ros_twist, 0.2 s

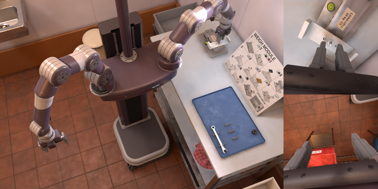R 237 -498 244, 0 0 -100, 0 100 0, 94. L -122 649 127, 0 -1 -100, -34 94 -1, 25. Base. Camera 824 -224 1496, -48 15 -87, 37 93 -4

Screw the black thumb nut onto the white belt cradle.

right_twist: {linear: {x: 0.000, y: -0.002, z: -0.001}, angular: {x: 0.00, y: 0.00, z: 0.00}}
right_gripper: {position: 0.094}
left_twist: {linear: {x: 0.000, y: -0.003, z: 0.031}, angular: {x: 0.00, y: 0.00, z: 0.00}}
left_gripper: {position: 0.025}
cmd_vel: {linear: {x: 0.000, y: 0.000}, angular: {z: 0.00}}
